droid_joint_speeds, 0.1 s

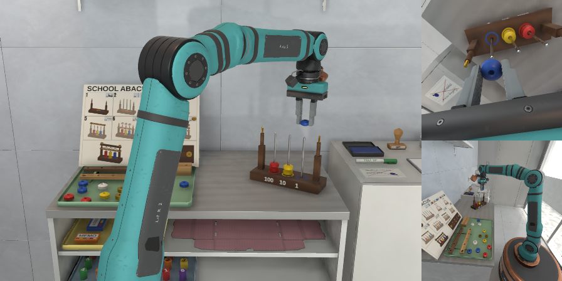R joints 24 13 82 0 85 -9, 730 -304 215, 0 0 -100, 26 96 0, 28. Camera -659 -412 599, 91 27 -31, 28 -96 0

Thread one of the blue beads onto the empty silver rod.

[-0.01, 0.02, 0.14, 0.00, -0.16, 0.01, 1.00]
